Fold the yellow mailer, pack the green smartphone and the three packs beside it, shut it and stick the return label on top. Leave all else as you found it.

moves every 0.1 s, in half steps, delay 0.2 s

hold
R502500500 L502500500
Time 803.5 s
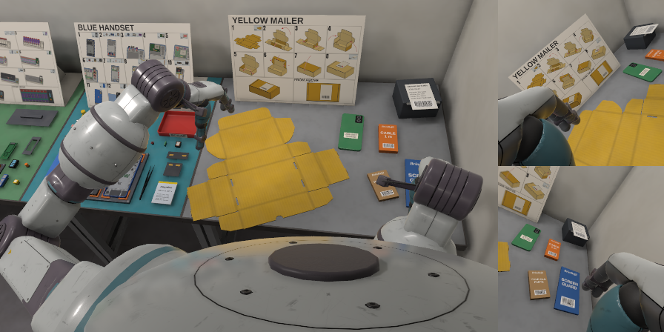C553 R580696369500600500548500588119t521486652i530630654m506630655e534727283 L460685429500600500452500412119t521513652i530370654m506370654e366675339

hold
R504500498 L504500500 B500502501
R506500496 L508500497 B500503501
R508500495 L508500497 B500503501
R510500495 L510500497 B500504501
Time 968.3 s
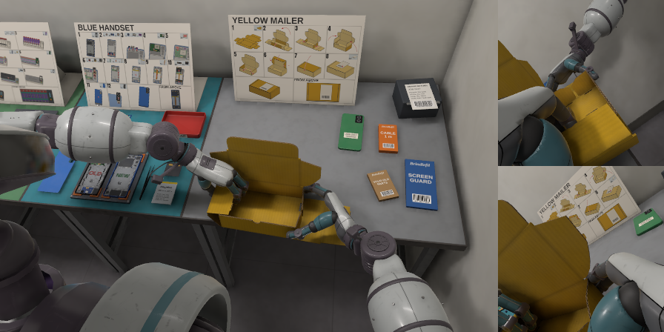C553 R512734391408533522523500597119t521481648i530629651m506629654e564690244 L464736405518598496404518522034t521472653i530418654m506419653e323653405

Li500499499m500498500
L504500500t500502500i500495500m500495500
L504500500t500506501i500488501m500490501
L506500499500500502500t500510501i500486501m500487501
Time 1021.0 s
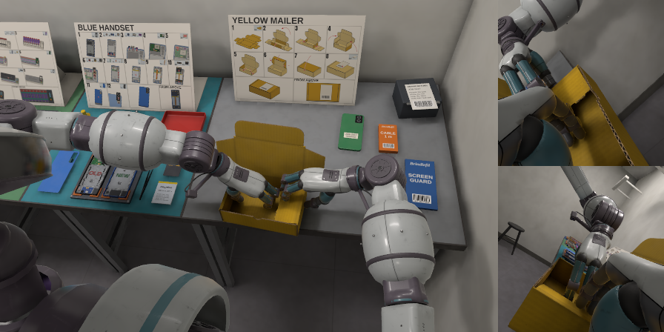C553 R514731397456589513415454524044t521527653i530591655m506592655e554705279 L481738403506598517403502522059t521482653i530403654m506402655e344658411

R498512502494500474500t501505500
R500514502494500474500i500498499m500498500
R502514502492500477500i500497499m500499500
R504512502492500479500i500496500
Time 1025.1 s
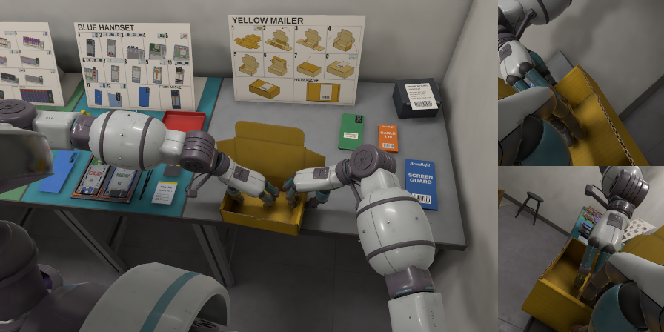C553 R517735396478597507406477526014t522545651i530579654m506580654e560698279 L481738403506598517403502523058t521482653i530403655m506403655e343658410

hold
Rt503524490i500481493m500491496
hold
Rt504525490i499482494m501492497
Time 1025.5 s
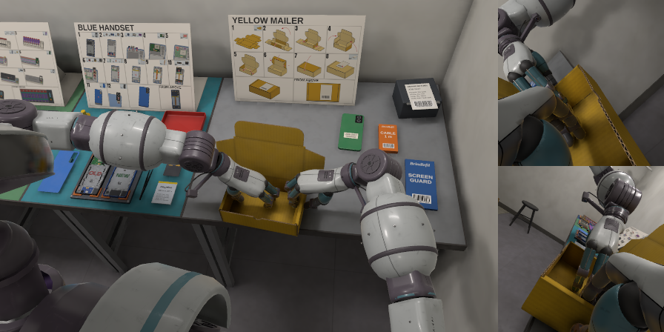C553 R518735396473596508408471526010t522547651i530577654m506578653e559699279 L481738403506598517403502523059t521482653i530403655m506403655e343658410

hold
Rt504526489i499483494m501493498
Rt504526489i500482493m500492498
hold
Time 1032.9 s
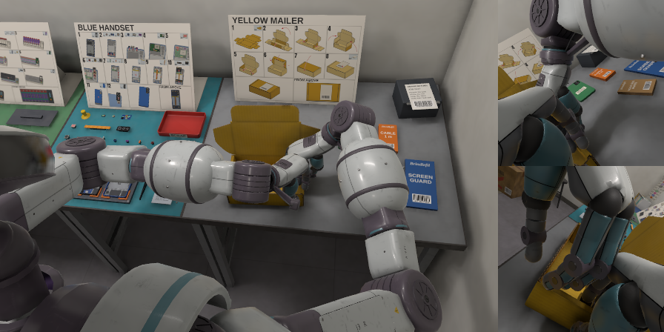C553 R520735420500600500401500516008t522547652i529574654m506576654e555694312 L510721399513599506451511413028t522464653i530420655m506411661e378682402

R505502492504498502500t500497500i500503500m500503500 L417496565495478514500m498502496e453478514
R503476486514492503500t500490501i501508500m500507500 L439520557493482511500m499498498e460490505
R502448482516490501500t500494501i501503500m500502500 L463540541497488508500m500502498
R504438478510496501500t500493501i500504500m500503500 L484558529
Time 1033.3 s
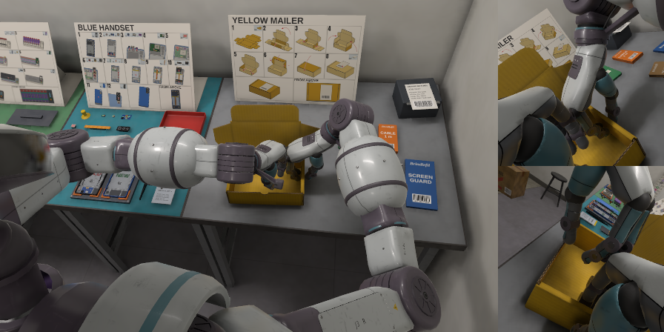C553 R520733420501600501401501515015t522543652i529578654m506580654e556693311 L495720411503600504461505408025t522464653i530420655m506417656e369679404

R508440479502504502500t500492501i500505500m500504500 L498564520m500502499
R518454480496516502500t500491500i500506500m500506500 L501558512
R528468478492526505500t500493500m500504500 L501546508e499512492
R536482473488530505500 L500538502e499508494
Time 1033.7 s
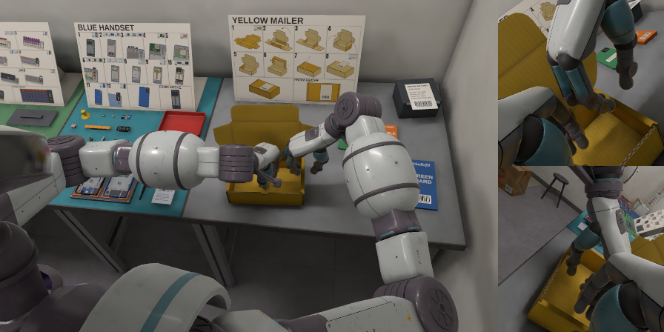C553 R522719415501600505402500518031t522533653i530584654m506585654e561689305 L493732416501600503464503407024t522464653i530420655m506419655e367683401

R540486472488532505500 L502534498e499512492
R538486475488534505500 L500534498e499514492
R538486477486536505500 L500530498
R539492485487534507500 L498530500
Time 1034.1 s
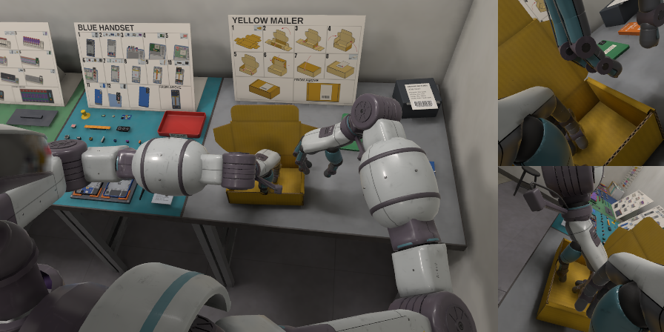C553 R530715409498600497409499541036t522530653i530586654m506587654e565687297 L493739416501600504464504407024t521464653i530420655m506419655e367685400

R540496497489534509500
R537500509489532511500 Lt501502501
R536502517487532511500 Lt502503501
R534504521487532513500
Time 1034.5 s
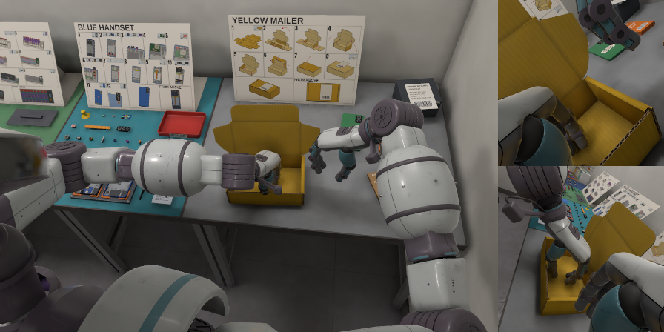C553 R538712406489599489423498563036t522530653i530586654m506587654e568686291 L493739416501600502463503407022t520462653i530420655m506419655e367685400

R534502523489532513500 Lt502503501
R534502523489532513500 Lt502503502
R534502523491532513500 Lt503504502
R534504523491532513500
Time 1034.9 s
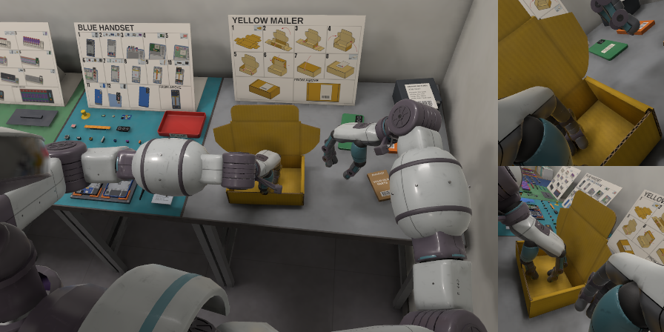C553 R544712410476596484441498581036t522530653i530586654m506587654e567686292 L493739416501600502463502407023t520463653i530420655m506419655e367685400

R530506524489532513500
R522504528491532513500 Lt503505501
R513504535493532515500
R504504542495532516500
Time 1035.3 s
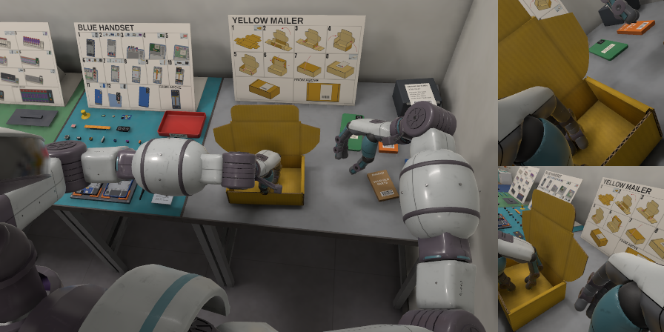C553 R550712415462591485462499593036t522530653i530586654m506587654e567687292 L493739416501600502463502407023t521463653i530420655m506419655e367685400

R498506546495532516500
R494506549497532516500
R492506549500532518500e487516507 Lt504505502
R487506553499530516500
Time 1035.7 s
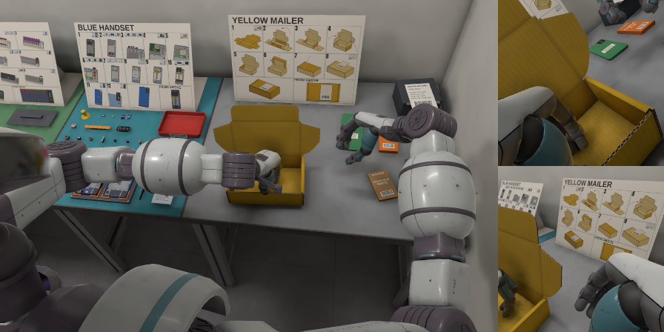C553 R549712425447585493486499599036t522530653i530586654m506587654e564690295 L493739416501600502463502407023t521464653i530420655m506419655e367685400

R481506562497528514500
R470508577499524512500 Lt504506502
R465510581501518508500
R475508554500510504500
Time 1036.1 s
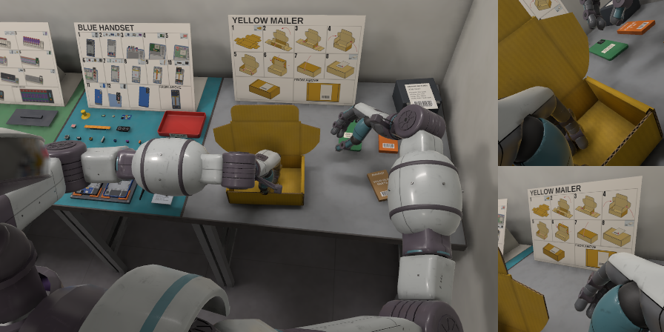C553 R544712438437578504506500600036t522530653i530586654m506587654e559693301 L493739416501600502463502407023t521463653i530420655m506419655e367685400

R492504521
hold
hold
Lt503506501
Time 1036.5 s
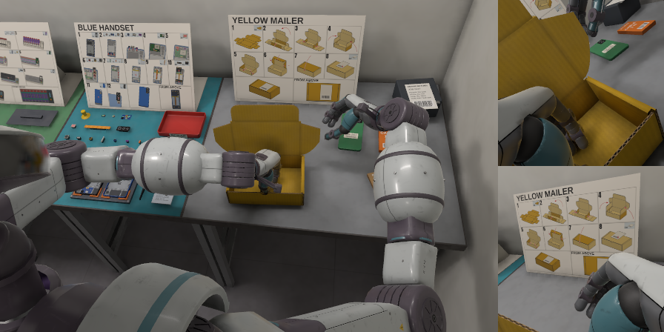C553 R541713445436577506511501599036t522530653i530586654m506587654e556695306 L493739416501600502463502407024t521464653i530420655m506419655e367685401

hold
R500504504
R500506504
hold
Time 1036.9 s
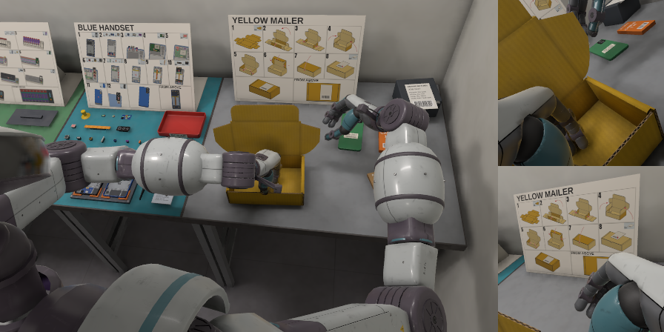C553 R541713445436577507511500599036t522530653i530586654m506587654e556695306 L493739416501600502463502407024t521464653i530420655m506419655e367685400

R502504504 L498528498
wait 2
R474502506
R451500510500498500500
R450500504
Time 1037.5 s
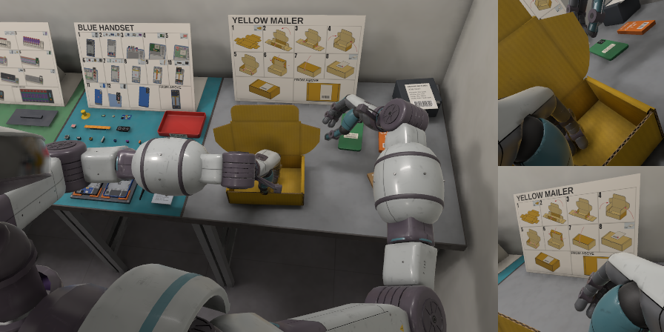C553 R540713445436577507511500599036t522530653i530586654m506587654e556695306 L493739416501600502463502407024t521464653i530420655m506419655e367685400

R465498495500498500500
R482500479 Lt503507502
R493500466
R497502460
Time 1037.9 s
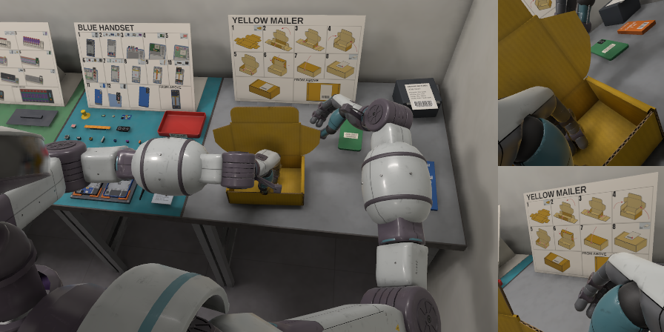C553 R530712445436577506509500600036t522530653i530586654m506587654e555697304 L493739416501600502463502407024t522464653i530420655m506419655e367685400

R492502458t500499501
R483502461
R475502468t500498501
R468504477t501497501
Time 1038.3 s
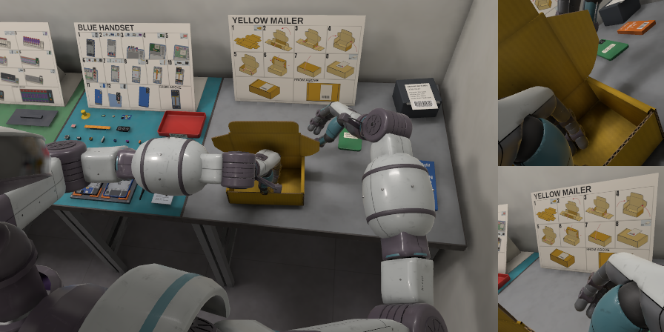C553 R528712436437577506509500600035t521531653i530586654m506587654e557698295 L493739416501600502463502407024t522464653i530420655m506419655e367685400

R461504485t502495501
R455502496t504493501
R456500504t504498501m500499500
R463500511t503505500i500496500m500495500
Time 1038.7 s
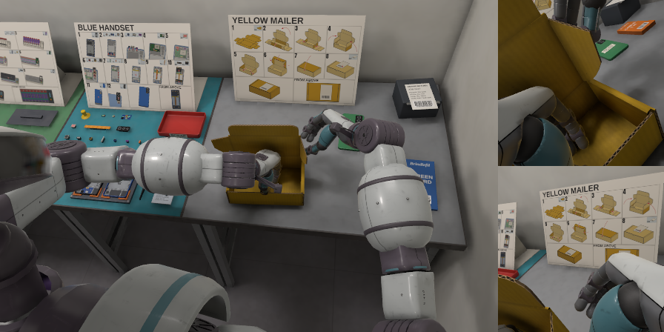C553 R521712431437577506509500600033t518532653i530586654m506587654e556700291 L493739416501600502463502407024t521464653i530420655m506419655e367685400

R469502515
R475504514t502500500m500495500 Lt503507502
R481504512i500496500m500495500
R485502511m500495500
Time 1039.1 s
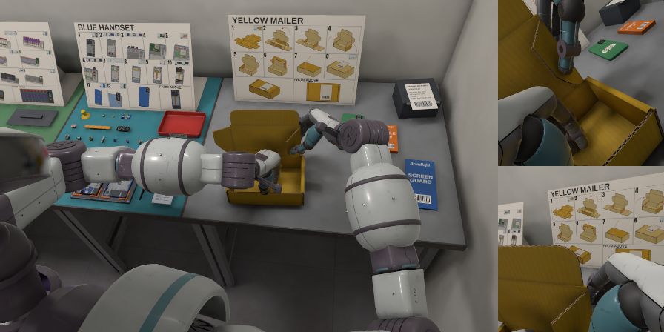C553 R514712432436577506509500600028t520534653i530583654m506582654e554701294 L493739416501600502463503407024t521464653i530420655m506419655e367685400

R489502511i500496500m500495500
R493504511i500496500m500495500
R493506511i500496500m500495500
Ri500496500m500495500
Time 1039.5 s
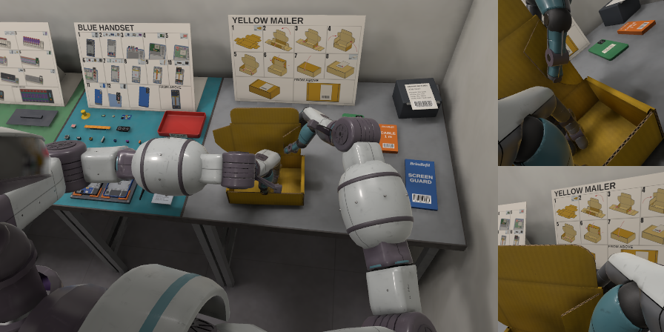C553 R510712434436577506509500600027t520530653i530579654m506576654e553702296 L493739416501600502463503407024t522464653i530420655m506419655e367685400

Ri500496500m500495500
Ri500496500m500495500
Ri500496500m500495500 Lt502507502
Ri500496500m500495500
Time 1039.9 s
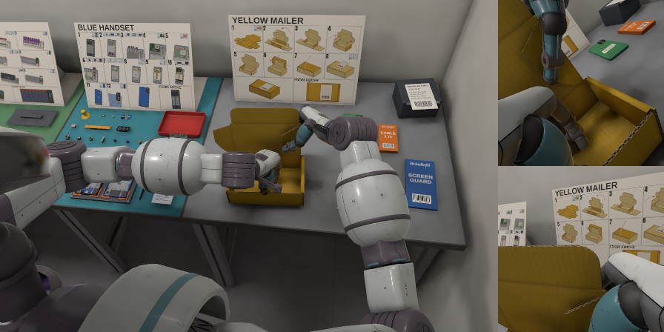C553 R509712435436577506509500600021t520530654i530574654m506570655e553702296 L493739416501600502463503407024t522464653i530420655m506419655e367685400

Ri500496500m499500500
Ri500495500
Ri500495500m500501499 Lt502508501
Rt501509499i500498499m500497499
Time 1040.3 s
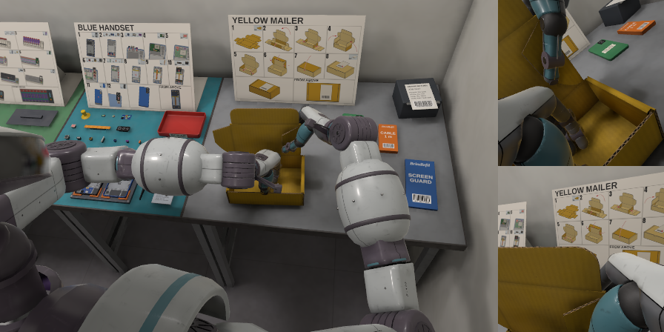C553 R509712435436577506509500600018t521530654i530569655m506567655e553702296 L493739416501600502463502407024t521464654i530420655m506419655e367685400

Rt502521495i500492496m501493497
Rt503530491i499486493m501490496
Rt503526491i499484492m501490495
R502500502t502523492i499484493m500489495
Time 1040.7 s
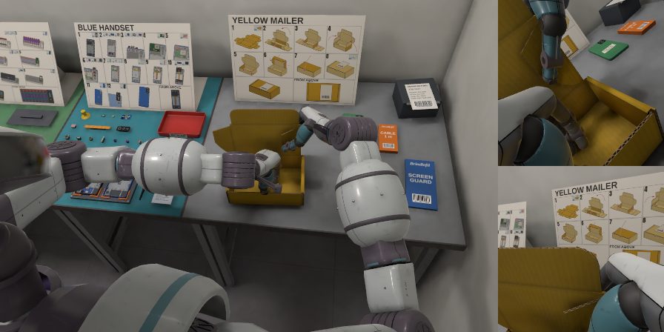C553 R509712435436577506509500600005t522539652i530565653m506565654e552702296 L493739416501600502464502407024t521464653i530420655m506419655e367685400

R504500502t502520494i500485494m500490496
R504500502t502522493
Rt503524492i500484493m502490495
hold
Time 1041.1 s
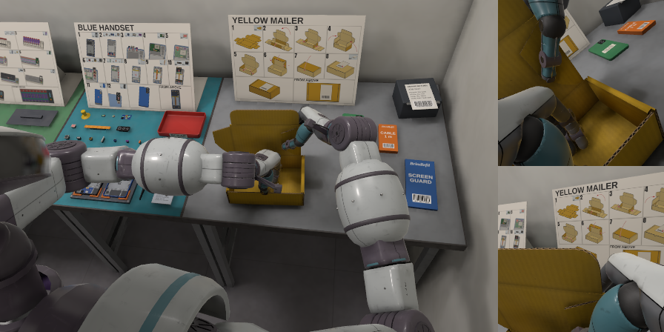C553 R509712435436577506509500600003t521540652i529563653m505563654e553702296 L493739416501600502464503407024t522465653i530420655m506419655e367685400

Rt502521493i499486494m501491495
R506500499t501511497i500493497m500495498
R514500499t499500500i501500500m499500500 Lt502507502
R522498496t500499500
R532498493i500501500m500501500
R543502490t500500499m500501499
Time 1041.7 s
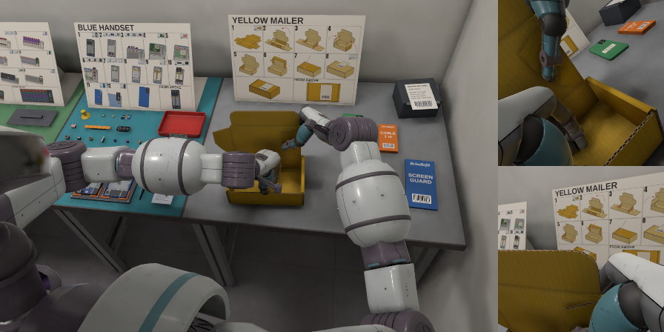C553 R510712435436577506509500600005t521539653i530564654m505565655e553702295 L493739416501600502464503407024t522464653i530420655m506419655e367685400

R559502485t500500499i499501499
R579498481t500496500i500505500m500504499
R594496478t500492501i500515500m501512500
R579496483t500490501i500518500m501516500 Lt501507502
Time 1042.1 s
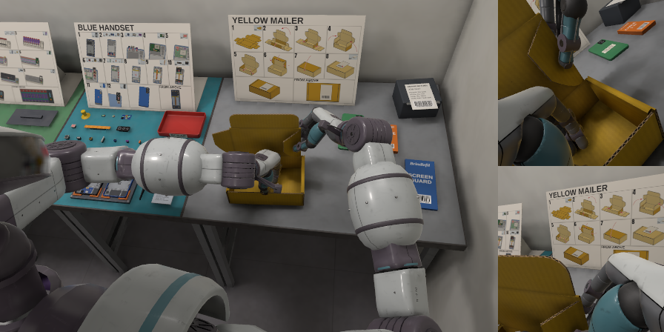C553 R521711431436577506509500600009t521538652i530567654m505566654e557699291 L493739416501600502463502407024t522464653i530420655m506419655e367685400

R540500493t500491500i500514500m500515500
Rt500495500
Rt500499501i500502501
R500504504t500501501
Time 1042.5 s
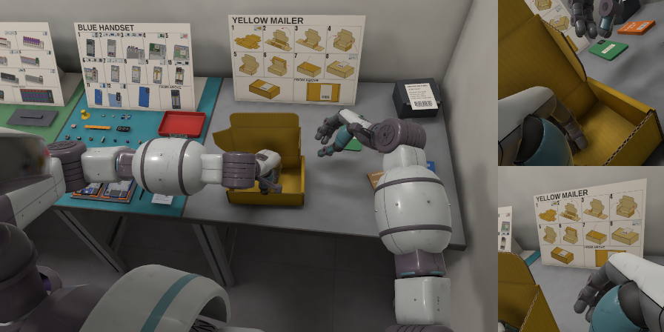C553 R534709428436577506509500600037t521527653i530585654m506584654e560696288 L493739416501600502463503407024t521464653i530420655m506419655e367685400

Rt501503500 Lt502508501
hold
R502506504t500503500
hold
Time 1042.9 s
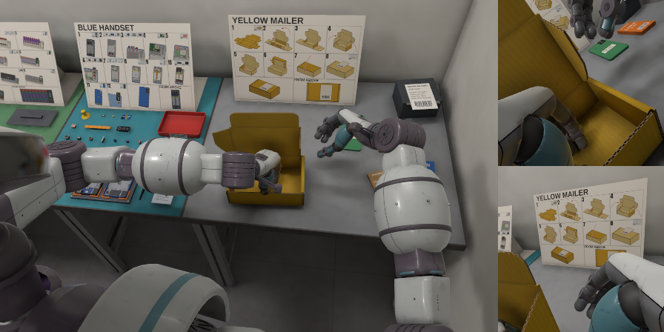C553 R533710428436577506509500600038t521528653i530586655m505586654e560696288 L493739416501600502464502407024t521464653i530420655m506419655e367685400

Rt500501500
hold
Lt502507502
R500504496500500498500t500502500i500498500m500499500 L498522498
R496506458499496490500t500505500i500495500m500496500 L497490494
